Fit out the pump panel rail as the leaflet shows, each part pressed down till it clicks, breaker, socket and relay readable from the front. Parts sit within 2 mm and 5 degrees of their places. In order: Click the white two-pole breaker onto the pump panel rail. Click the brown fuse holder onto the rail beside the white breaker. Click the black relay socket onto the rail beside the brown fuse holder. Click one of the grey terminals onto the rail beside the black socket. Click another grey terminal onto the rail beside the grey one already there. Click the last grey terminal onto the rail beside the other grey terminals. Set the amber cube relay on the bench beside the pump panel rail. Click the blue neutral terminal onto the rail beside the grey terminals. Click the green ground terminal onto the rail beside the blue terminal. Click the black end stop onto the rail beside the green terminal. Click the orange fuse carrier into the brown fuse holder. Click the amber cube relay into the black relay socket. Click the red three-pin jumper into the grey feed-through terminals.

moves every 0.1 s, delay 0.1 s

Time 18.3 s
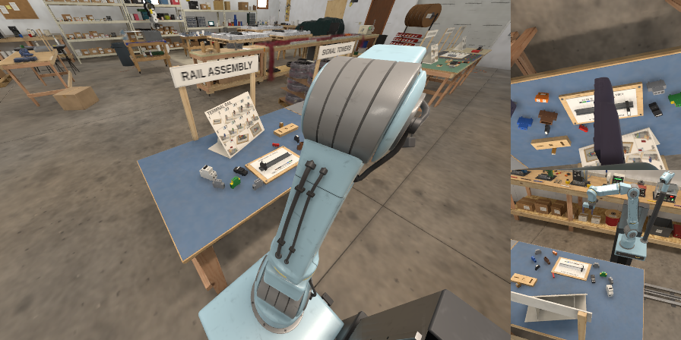C542 R582584359500600500423500436072e528524298

hold
B500496500
B500487500
B500475500
B500463500
B500454500
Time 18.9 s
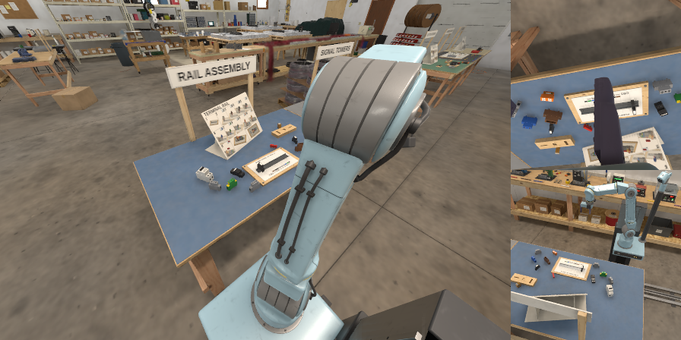C542 R582584359501600500423501436072e529524298

B500447500
B500441500
B500439500
B500440500
B500444501
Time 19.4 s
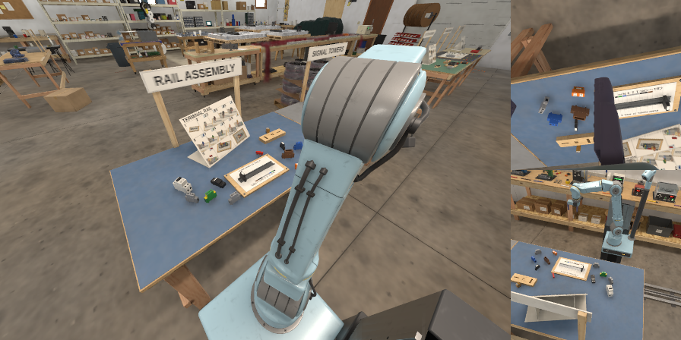C542 R582584359500600500423500436072e528524298

B500450501
B500459500
B500476500
hold
hold
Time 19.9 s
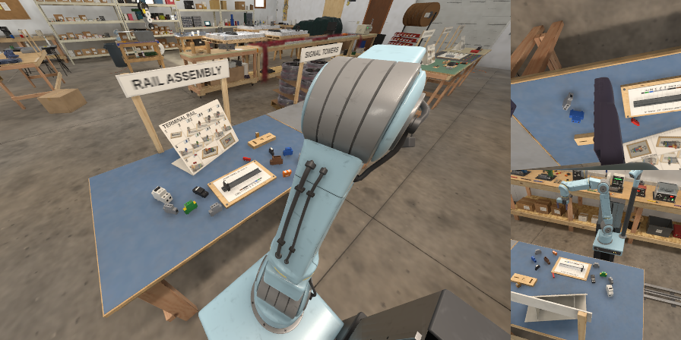C542 R582584359500600500423500436072e528524298

hold
hold
hold
hold
R494502501500501500485
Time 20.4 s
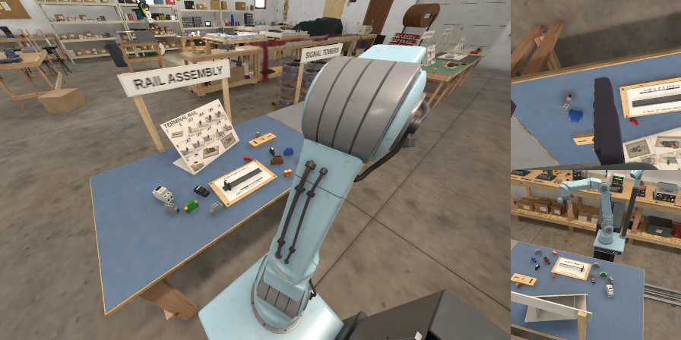C542 R582584359500600500423500436072e528524298

R486504501500502500500
R473507502500504500500
R462511504500506500500
R450514505500508500500
R442516506500510500500
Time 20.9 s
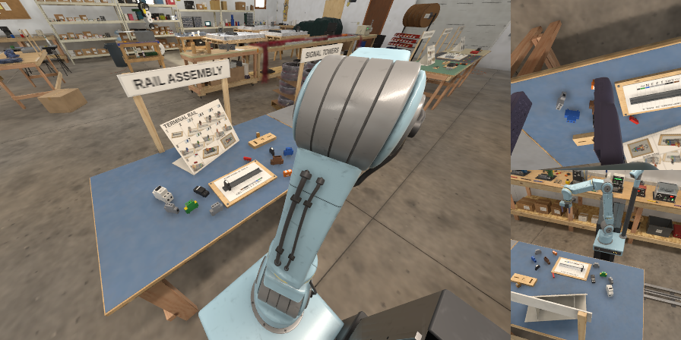C542 R568588361501600500418501442057e525523294

R439516506500510500500
R439517506500510500500
R439518506500510500500
R439517506500510500500
R439517506500510501500
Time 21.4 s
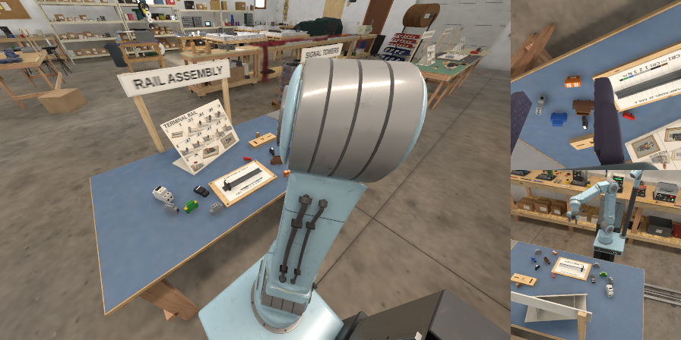C542 R531599364501600500408501461057e518522287

R439517506500510501500
R439517506500510500500
R438517506500510500500
R439517507500510501500
R439517507500510501500
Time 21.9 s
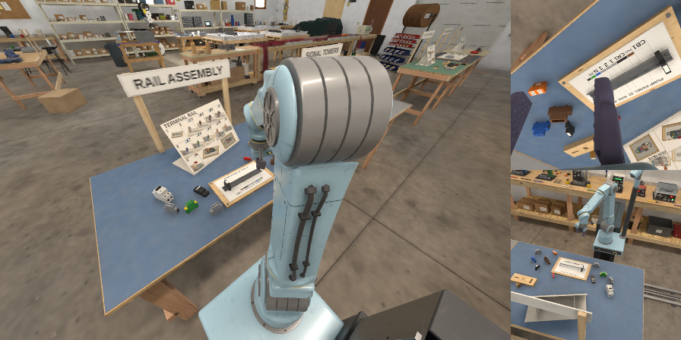C542 R497608367501600500402501479057e515523295

R439517507500510500500
R439517507500510500500
R439517507500510501500
R439517506500510501500
R439517506500511500500
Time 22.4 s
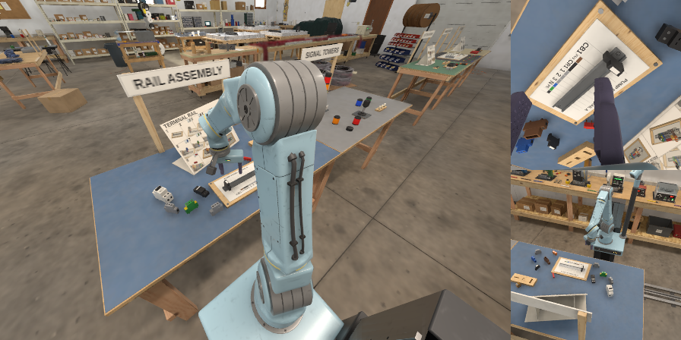C542 R462618370500600500400500497057e505527313

R440517507501510500500
R439518507501510501500e468520532
R439518507500510501500
R440517508500510500500
R439517507500510500500
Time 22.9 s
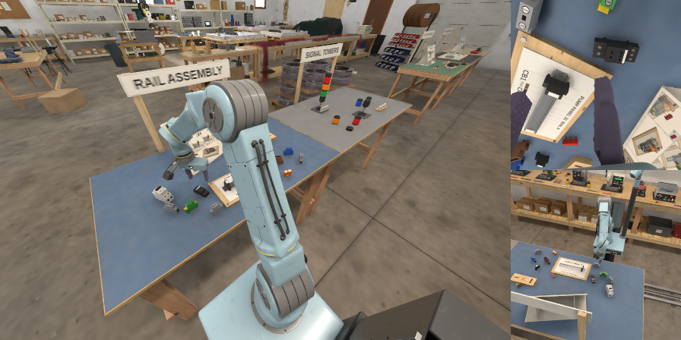C542 R428627373501600500401501517057e486539329

R439517508500510501500
R439518508501510501500
R439518508501510500500
R440517507500510500500
R448516508500509500500
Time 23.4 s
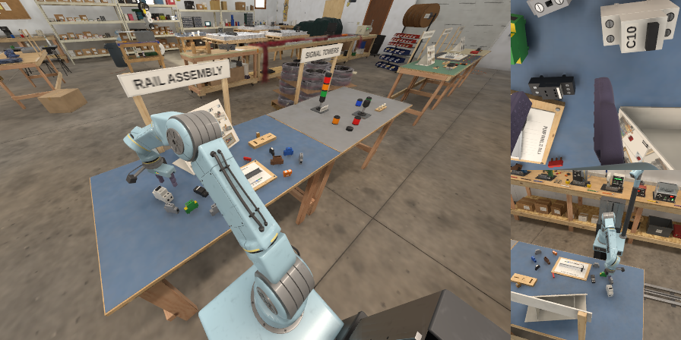C542 R395637376501600500406501535057e460559336

R458514507501507501500
R474513504501504501500
R489512503
R498507503
hold
